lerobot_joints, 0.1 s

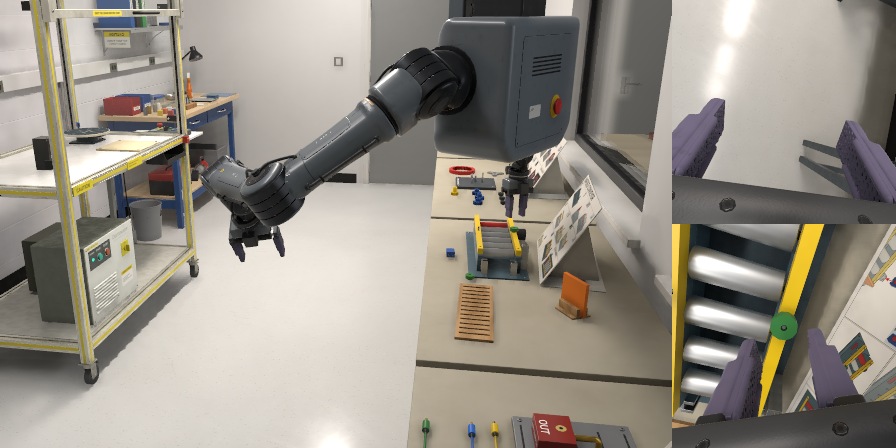R joints 39 34 68 31 62 -62 83, 298 -752 993, 0 0 -100, -53 -85 0, 40. L joints 37 44 -46 83 -65 -10 -126, 529 214 1070, 19 -50 -85, -80 -58 16, 94. Torso joints 686. Base. Camera -636 1269 1657, 62 -72 -31, -76 -65 0
{"right_j1.pos": 38.5, "right_j2.pos": 34.4, "right_j3.pos": 68.1, "right_j4.pos": 30.9, "right_j5.pos": 61.8, "right_j6.pos": -61.8, "right_j7.pos": 83.2, "right_grip.pos": 42, "left_j1.pos": 37.1, "left_j2.pos": 44.0, "left_j3.pos": -45.6, "left_j4.pos": 83.5, "left_j5.pos": -65.0, "left_j6.pos": -10.2, "left_j7.pos": -126.1, "left_grip.pos": 100, "t1.pos": 685.8, "forward.pos": 0.0, "left.pos": 0.0, "turn_left.pos": 0.0}

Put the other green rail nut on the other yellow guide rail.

{"right_j1.pos": 38.2, "right_j2.pos": 34.4, "right_j3.pos": 67.8, "right_j4.pos": 31.2, "right_j5.pos": 61.8, "right_j6.pos": -61.7, "right_j7.pos": 82.8, "right_grip.pos": 42, "left_j1.pos": 37.2, "left_j2.pos": 44.0, "left_j3.pos": -45.6, "left_j4.pos": 83.5, "left_j5.pos": -65.0, "left_j6.pos": -10.2, "left_j7.pos": -126.1, "left_grip.pos": 100, "t1.pos": 685.9, "forward.pos": 0.0, "left.pos": 0.1, "turn_left.pos": 0.0}
